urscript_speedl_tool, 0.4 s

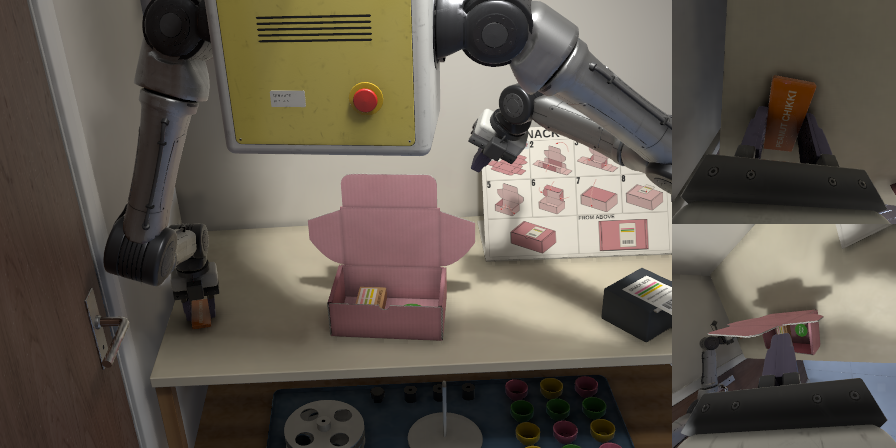R 228 699 1483, -42 82 38, 85 50 -14, 0. L -368 1011 1485, 0 100 0, 99 0 15, 39. Base. Camera 1028, -4 48 87, 100 7 0

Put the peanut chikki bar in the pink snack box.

speedl(in_tool([0.000, 0.000, 0.000, 0.00, 0.00, 0.00]), a=5) # right
rq_move(254) # right
speedl(in_tool([-0.006, 0.021, -0.185, 0.00, 0.00, 0.06]), a=5) # left
rq_move(156) # left
set_base([0.000, 0.000, 0.000])
